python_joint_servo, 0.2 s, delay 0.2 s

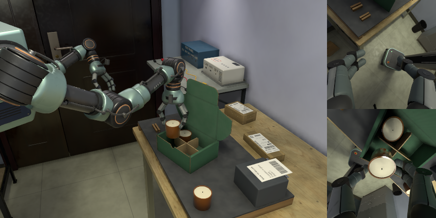R joints 47 -11 57 -11 -110 65, 613 -155 196, -10 -6 -99, 50 -87 0, 56, tips 0 -37 145, 12 36 146, -12 36 147. L joints 37 22 69 58 -112 29, 568 266 235, -7 -61 -79, -91 -29 30, 72, tips 0 45 145, 12 -44 146, -12 -44 147. Torso joints 920. Base. Camera -67 -831 772, 60 65 -47, 72 -69 -3
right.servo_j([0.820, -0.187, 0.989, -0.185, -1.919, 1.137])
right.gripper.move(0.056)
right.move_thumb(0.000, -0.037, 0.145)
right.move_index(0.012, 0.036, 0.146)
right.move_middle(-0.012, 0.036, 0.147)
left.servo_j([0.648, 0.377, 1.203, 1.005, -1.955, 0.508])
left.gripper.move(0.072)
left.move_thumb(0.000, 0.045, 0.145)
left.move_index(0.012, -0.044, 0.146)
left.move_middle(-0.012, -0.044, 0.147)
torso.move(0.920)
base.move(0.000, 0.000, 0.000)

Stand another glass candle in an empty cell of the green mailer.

right.servo_j([0.815, -0.186, 0.978, -0.184, -1.903, 1.138])
right.gripper.move(0.041)
right.move_thumb(0.000, -0.026, 0.143)
right.move_index(0.012, 0.028, 0.145)
right.move_middle(-0.012, 0.027, 0.146)
left.gripper.move(0.073)
